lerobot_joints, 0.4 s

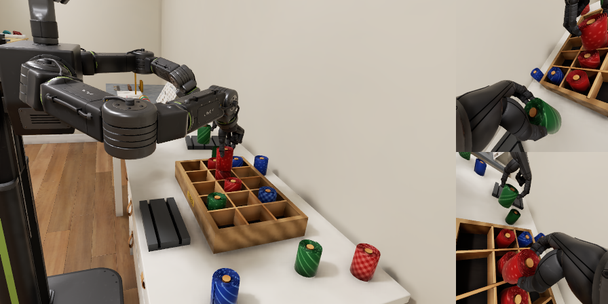R joints 79 62 -78 104 89 -56 -5, 538 -218 155, 0 1 -100, 70 71 1, 46, tips 12 11 104, 20 70 105, 5 68 105, -9 35 47, -18 35 43. L joints 92 31 -94 106 59 -66 61, 542 22 156, 0 1 -100, -93 37 0, 46, tips 13 -9 104, 20 -68 105, 4 -68 105, -9 -36 47, -18 -35 43. Torso joints 722. Base. Camera 206 -1014 488, 36 86 -36, 93 -36 9
{"right_j1.pos": 79.4, "right_j2.pos": 61.9, "right_j3.pos": -78.2, "right_j4.pos": 104.0, "right_j5.pos": 88.8, "right_j6.pos": -56.2, "right_j7.pos": -5.0, "right_grip.pos": 56, "right_thumb_x.pos": 12.4, "right_thumb_y.pos": 10.9, "right_thumb_z.pos": 104.4, "right_index_x.pos": 19.5, "right_index_y.pos": 69.9, "right_index_z.pos": 105.3, "right_middle_x.pos": 4.9, "right_middle_y.pos": 68.2, "right_middle_z.pos": 105.2, "right_ring_x.pos": -8.8, "right_ring_y.pos": 35.3, "right_ring_z.pos": 46.7, "right_little_x.pos": -18.5, "right_little_y.pos": 35.2, "right_little_z.pos": 42.7, "left_j1.pos": 92.0, "left_j2.pos": 30.8, "left_j3.pos": -93.9, "left_j4.pos": 105.6, "left_j5.pos": 59.0, "left_j6.pos": -66.3, "left_j7.pos": 60.8, "left_grip.pos": 57, "left_thumb_x.pos": 12.6, "left_thumb_y.pos": -9.4, "left_thumb_z.pos": 104.5, "left_index_x.pos": 19.7, "left_index_y.pos": -67.9, "left_index_z.pos": 105.4, "left_middle_x.pos": 4.5, "left_middle_y.pos": -67.8, "left_middle_z.pos": 105.4, "left_ring_x.pos": -8.9, "left_ring_y.pos": -36.0, "left_ring_z.pos": 47.1, "left_little_x.pos": -18.5, "left_little_y.pos": -35.1, "left_little_z.pos": 42.7, "t1.pos": 722.1, "forward.pos": 0.0, "left.pos": 0.0, "turn_left.pos": 0.0}

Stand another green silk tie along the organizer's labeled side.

{"right_j1.pos": 77.6, "right_j2.pos": 67.9, "right_j3.pos": -75.5, "right_j4.pos": 95.5, "right_j5.pos": 98.8, "right_j6.pos": -58.2, "right_j7.pos": -22.1, "right_grip.pos": 38, "right_thumb_x.pos": 14.5, "right_thumb_y.pos": 38.9, "right_thumb_z.pos": 97.5, "right_index_x.pos": 19.1, "right_index_y.pos": 54.3, "right_index_z.pos": 103.3, "right_middle_x.pos": 4.5, "right_middle_y.pos": 55.0, "right_middle_z.pos": 102.2, "right_ring_x.pos": -9.0, "right_ring_y.pos": 35.5, "right_ring_z.pos": 46.6, "right_little_x.pos": -18.1, "right_little_y.pos": 35.3, "right_little_z.pos": 42.6, "left_j1.pos": 91.6, "left_j2.pos": 14.4, "left_j3.pos": -93.1, "left_j4.pos": 100.7, "left_j5.pos": 59.2, "left_j6.pos": -66.0, "left_j7.pos": 60.0, "left_grip.pos": 38, "left_thumb_x.pos": 14.3, "left_thumb_y.pos": -38.1, "left_thumb_z.pos": 97.8, "left_index_x.pos": 19.0, "left_index_y.pos": -52.7, "left_index_z.pos": 102.4, "left_middle_x.pos": 4.6, "left_middle_y.pos": -53.8, "left_middle_z.pos": 102.1, "left_ring_x.pos": -9.1, "left_ring_y.pos": -36.2, "left_ring_z.pos": 47.0, "left_little_x.pos": -18.2, "left_little_y.pos": -35.1, "left_little_z.pos": 42.7, "t1.pos": 720.6, "forward.pos": -0.1, "left.pos": 0.0, "turn_left.pos": 0.0}
